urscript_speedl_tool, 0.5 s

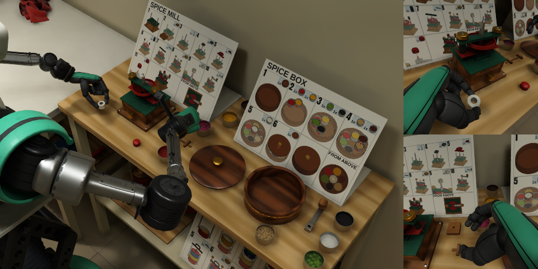R -77 1106 1123, -38 73 56, 82 0 57, 34, tips 15 22 124, 24 71 126, 7 71 125, -10 40 66, -21 39 59. L -353 1166 1263, 38 75 -54, -83 1 -56, 10, tips 15 -29 124, 16 -64 125, 6 -45 63, -10 -42 56, -22 -42 51. Base. Camera 1231, 0 72 69, 100 0 0

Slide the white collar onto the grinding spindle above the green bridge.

speedl(in_tool([0.000, 0.000, 0.000, 0.00, 0.00, 0.00]), a=5) # right
rq_move(165) # right
set_thumb([0.000, 0.000, 0.000]) # right
set_index([0.000, 0.000, 0.000]) # right
set_middle([0.000, 0.000, 0.000]) # right
set_ring([0.000, 0.000, 0.000]) # right
set_little([0.000, 0.000, 0.000]) # right
speedl(in_tool([0.139, -0.104, -0.095, -0.02, 0.01, 0.09]), a=5) # left
rq_move(255) # left
set_thumb([-0.001, -0.003, 0.001]) # left
set_index([0.000, 0.000, 0.000]) # left
set_middle([0.000, 0.000, 0.000]) # left
set_ring([-0.002, -0.003, -0.003]) # left
set_little([0.000, 0.000, 0.000]) # left
set_base([0.000, 0.000, 0.000])
